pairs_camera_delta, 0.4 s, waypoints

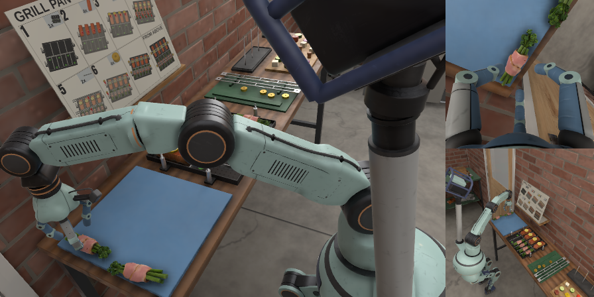R -350 201 781, 10 78 62, -46 59 -67, 58, tips 0 -37 146, 32 19 147, -32 19 147. Base. Camera 692, -10 -78 -62

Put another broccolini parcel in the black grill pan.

position x=+4 y=+38 z=+31 grip=+1 thumb thumb_x=+0 thumb_y=+0 thumb_z=+0 index index_x=+0 index_y=+0 index_z=+0 middle middle_x=+0 middle_y=+0 middle_z=+0
